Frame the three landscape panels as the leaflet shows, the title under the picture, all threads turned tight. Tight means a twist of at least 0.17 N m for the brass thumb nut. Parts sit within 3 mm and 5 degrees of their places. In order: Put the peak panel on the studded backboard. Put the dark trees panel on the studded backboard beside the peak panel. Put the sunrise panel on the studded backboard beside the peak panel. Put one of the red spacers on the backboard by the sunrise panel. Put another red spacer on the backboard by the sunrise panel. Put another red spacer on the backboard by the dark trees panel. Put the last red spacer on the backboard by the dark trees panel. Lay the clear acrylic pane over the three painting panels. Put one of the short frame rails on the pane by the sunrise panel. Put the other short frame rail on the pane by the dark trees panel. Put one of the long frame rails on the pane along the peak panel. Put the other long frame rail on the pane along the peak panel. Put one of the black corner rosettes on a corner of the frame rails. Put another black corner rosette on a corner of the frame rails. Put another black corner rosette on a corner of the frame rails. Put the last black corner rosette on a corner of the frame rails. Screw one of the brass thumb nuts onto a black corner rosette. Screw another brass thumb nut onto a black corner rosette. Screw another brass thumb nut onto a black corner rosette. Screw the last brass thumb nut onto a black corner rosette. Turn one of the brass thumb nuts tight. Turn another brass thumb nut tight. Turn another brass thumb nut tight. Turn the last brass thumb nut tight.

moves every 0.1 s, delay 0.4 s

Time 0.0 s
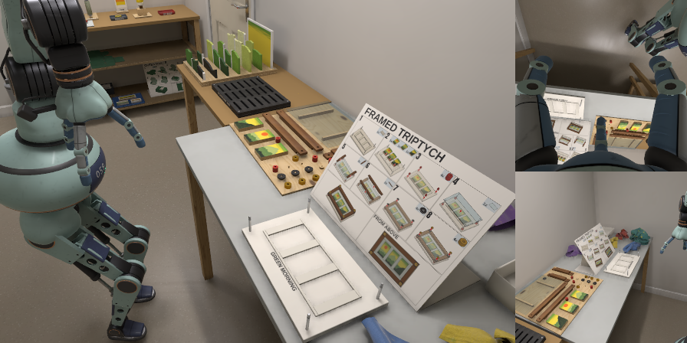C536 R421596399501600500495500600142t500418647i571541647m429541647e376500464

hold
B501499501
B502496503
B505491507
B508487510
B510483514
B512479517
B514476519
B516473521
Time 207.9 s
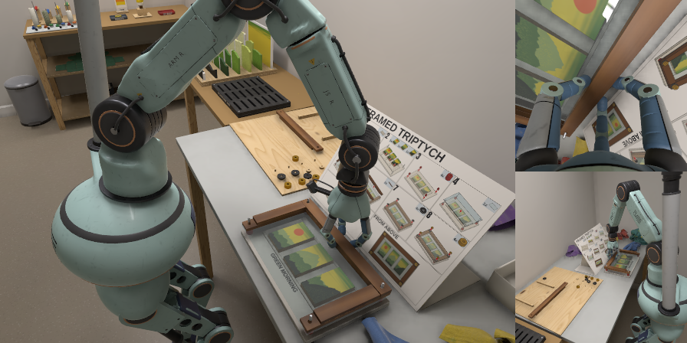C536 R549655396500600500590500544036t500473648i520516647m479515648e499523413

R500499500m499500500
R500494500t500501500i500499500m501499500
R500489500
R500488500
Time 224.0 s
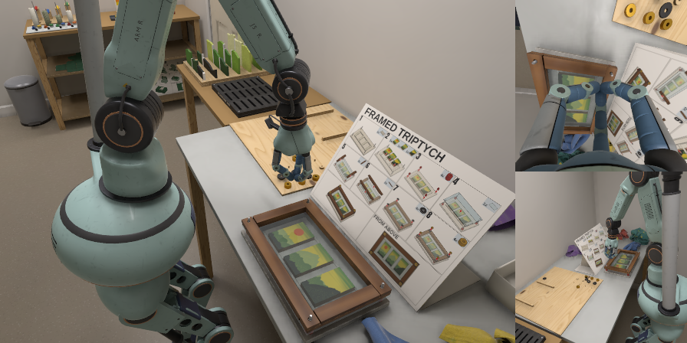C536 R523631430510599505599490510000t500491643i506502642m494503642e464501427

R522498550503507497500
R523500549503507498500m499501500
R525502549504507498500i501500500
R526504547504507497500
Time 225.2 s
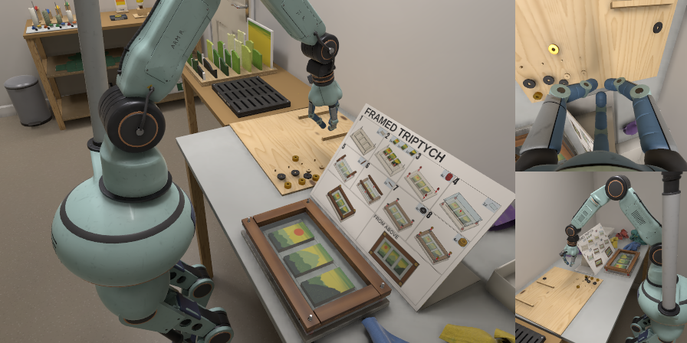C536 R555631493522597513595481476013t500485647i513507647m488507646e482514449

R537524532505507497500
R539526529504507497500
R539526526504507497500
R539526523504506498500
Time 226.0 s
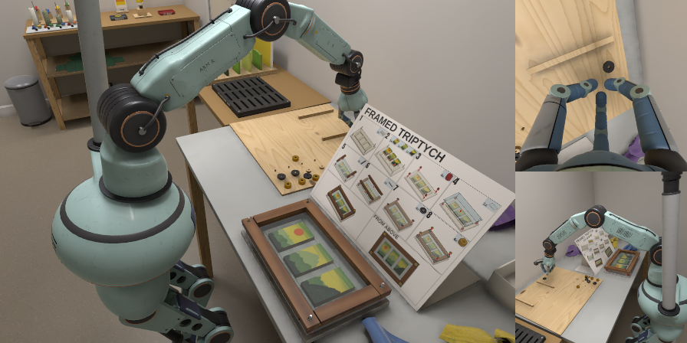C536 R586649523530594518587480455013t500485647i513507647m488507646e503547468

R506503502
hold
hold
hold
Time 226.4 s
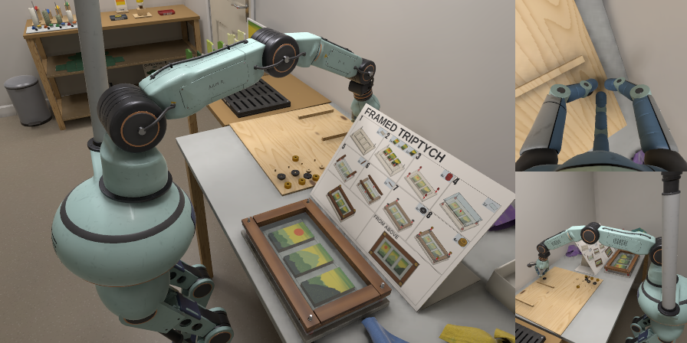C536 R599657530533592520584481449013t500485647i513507647m488507646e509571472

R500506500
R500511500
R500511500
R501508500
R500505499
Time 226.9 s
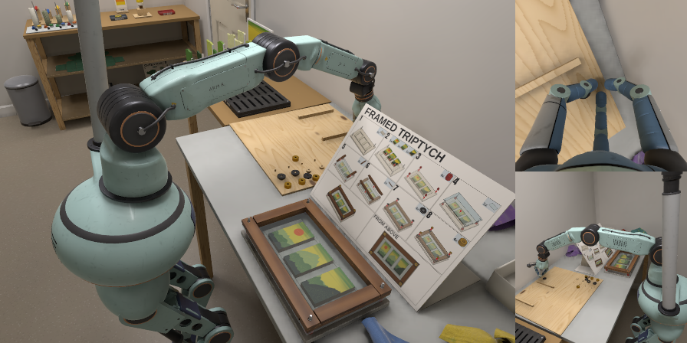C536 R599657531533592520584481449013t500485647i513507647m488507646e510573472

R499504499
R496502497
R492502495
R487501492499500502500
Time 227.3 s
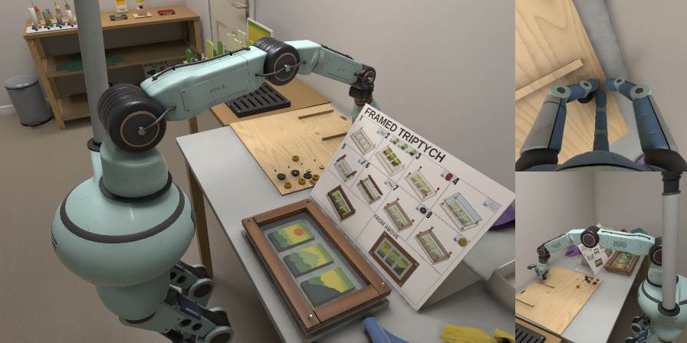C536 R600661531533592520584481449013t500485647i513507647m488507646e510576472

R483501490498500503500t500498501
R480501489498500503500t500497501
R479501488498500504500
R478501487497500504500
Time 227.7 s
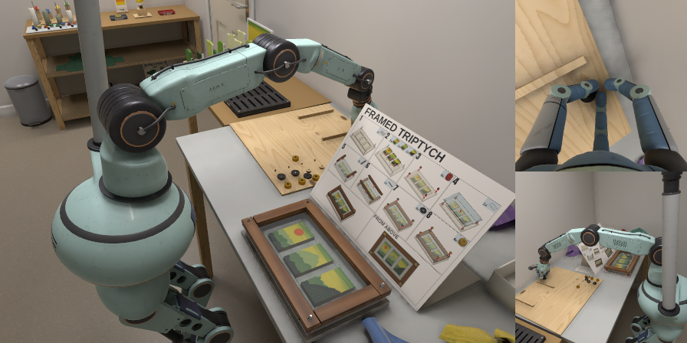C536 R598662530534592520584481449012t500487646i513507647m488507646e510573472

R478501487497500504500t500497502
R478501488497500504500t500496502
R478501488497500505500
R478501487498500505500
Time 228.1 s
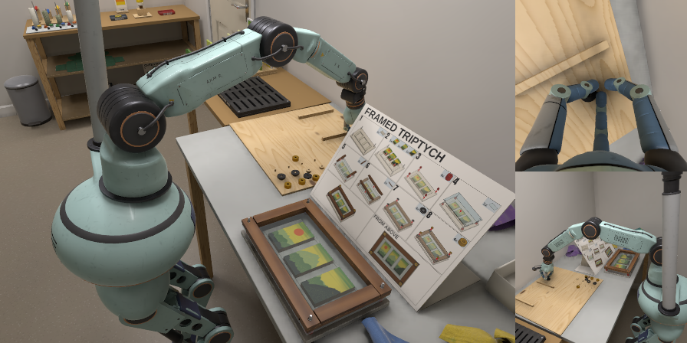C536 R589662525530594518584483449012t500487646i513507647m488507646e508562470

R478502487498500504500
R479501487497500504500
R479501488497500504500t500496502
R479502488498500504500
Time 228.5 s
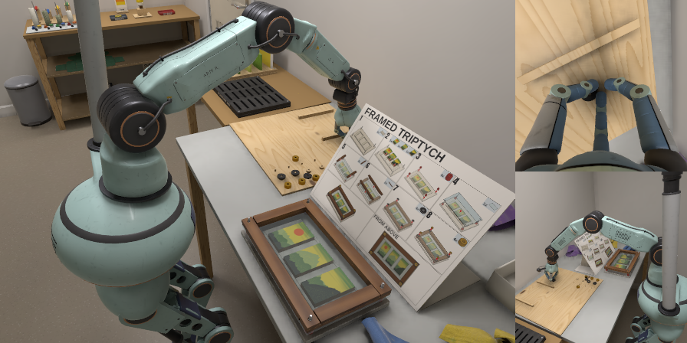C536 R580662519524596514585486450013t500486646i513507647m488507646e505554469

R480502489498500504500
R484502491498500503500
R488501493498500502500
R494500497
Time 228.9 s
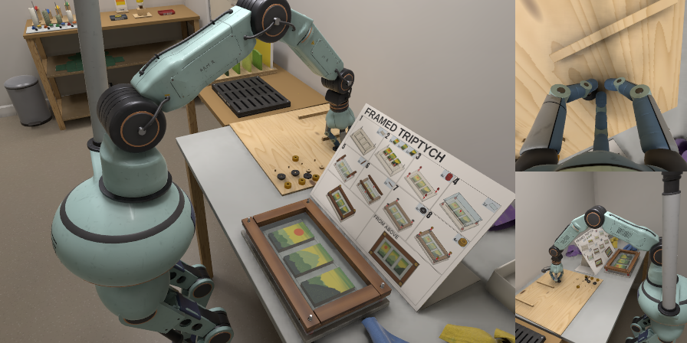C536 R570662513519598511586489450013t500486647i513507647m488507646e503547467

R500497500499500501500
R502492502t500497501
R502489502t500501499
R501489501t500502499
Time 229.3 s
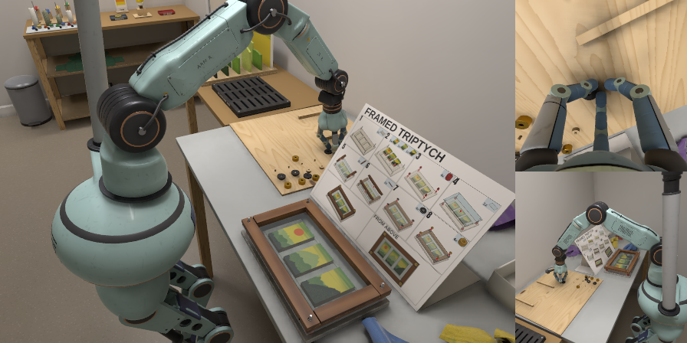C536 R563662509515598509586491450013t500486647i513507647m488507646e501543466

R501492500t500503499
R501496500
R500498500
R500499500
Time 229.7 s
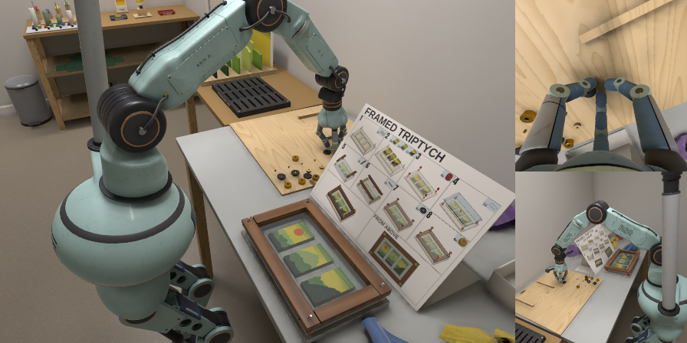C536 R563659509514599508586492450015t500483648i513507647m488507646e500542466

hold
hold
R492497494500503501500t500494500i505503500m495503501
R483494486500506502500t500487500i511506500m489506501
